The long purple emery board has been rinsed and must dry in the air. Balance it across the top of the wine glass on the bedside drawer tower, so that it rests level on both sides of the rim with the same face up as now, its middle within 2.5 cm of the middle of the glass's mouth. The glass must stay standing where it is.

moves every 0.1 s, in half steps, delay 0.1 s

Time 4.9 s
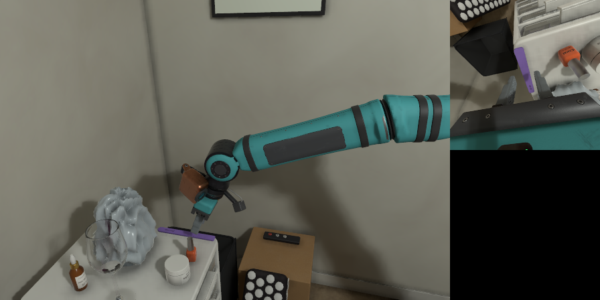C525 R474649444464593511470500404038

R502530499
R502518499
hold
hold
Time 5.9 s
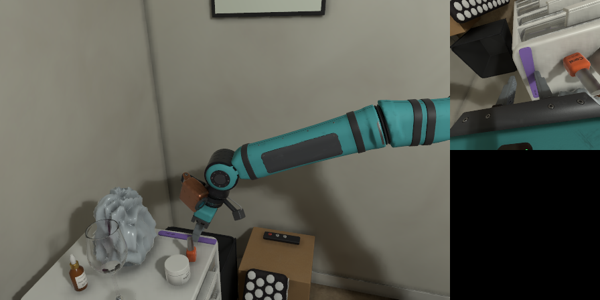C525 R473654443464593510471500404038

R511474485
R513492484
R509512486
R506522493
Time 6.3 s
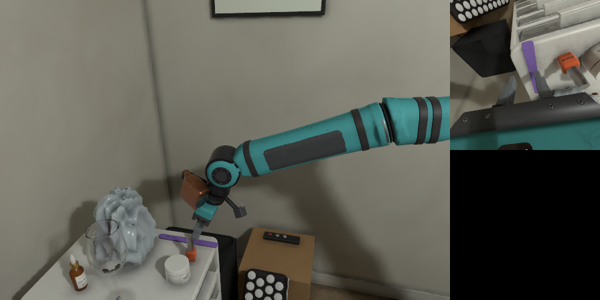C525 R474652441464593511471500404038

R503524497
R502516499
hold
hold
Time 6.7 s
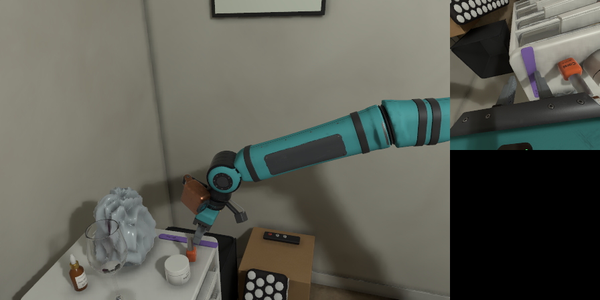C525 R474654441464593511471499404038

hold
R504504499
R504498499
R503486497
R504474494
R507468484
R510472477500498500500
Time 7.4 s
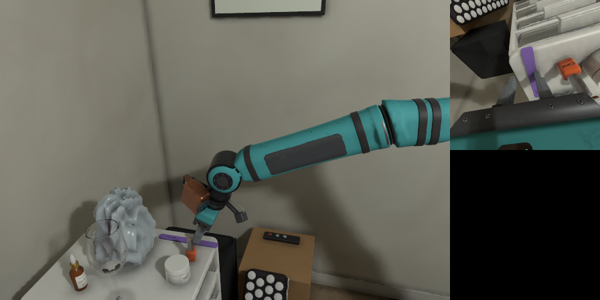C525 R475653440464593511471500404038

R509494475
R507514480500498500500
R504526488
R503524492
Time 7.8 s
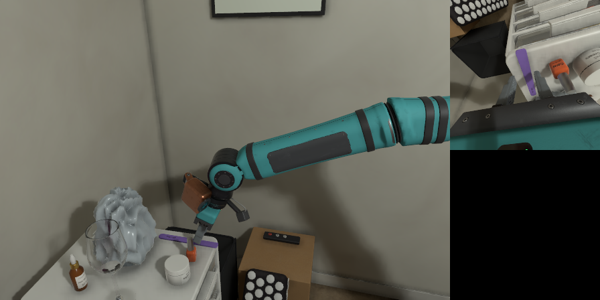C525 R476652437464593510472500404038

R503516497
R503508497
hold
hold
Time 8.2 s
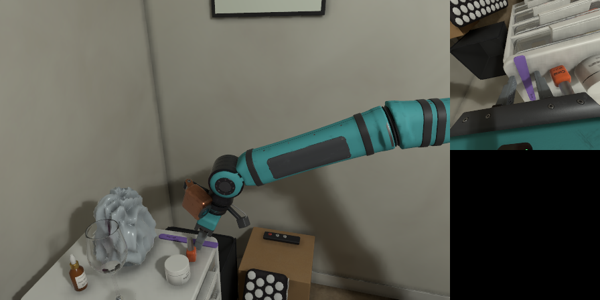C525 R476655436464593510472500404038

R502500499500500500474
hold
hold
hold
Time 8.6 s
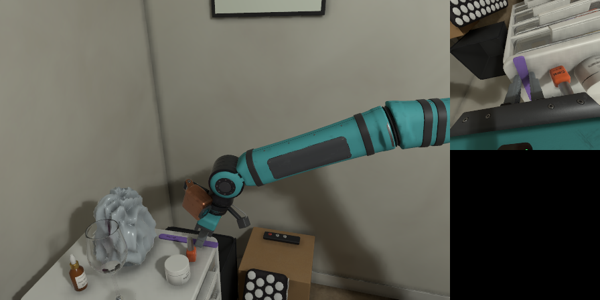C525 R476655436464593510472500404017

R502498499
R506492498500500500495
R511478496
R523448493
R532416489
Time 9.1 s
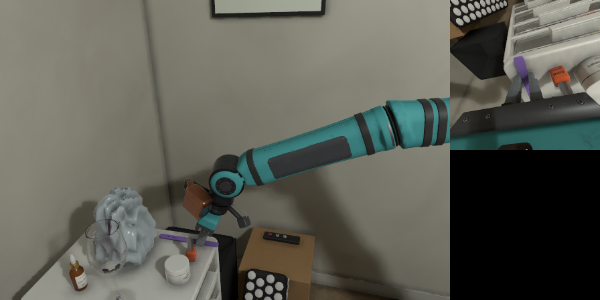C525 R476654436464593511472500404016

R539388484
R539370478
R533362474
R520358470
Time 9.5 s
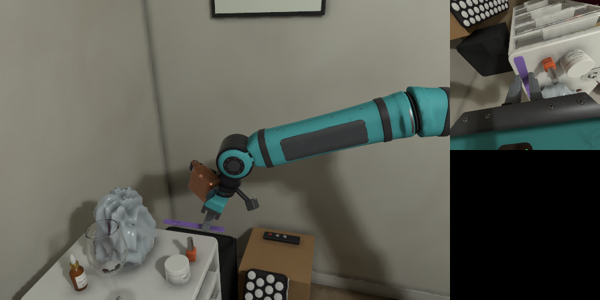C525 R482638434464593511472500404016

R503358464
R485362458
R463370450
R445380442
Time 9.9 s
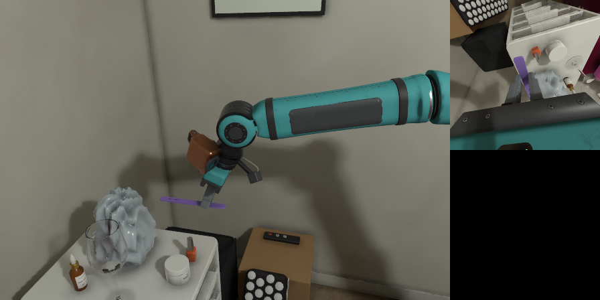C525 R482616428464593511472500404016

R425396435
R409410433
R396430430
R388444431
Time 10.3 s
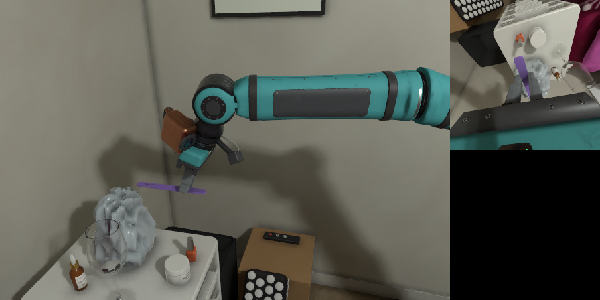C525 R470600419465593511472500404016

R391460432
R397470438
R415480448
R432488460
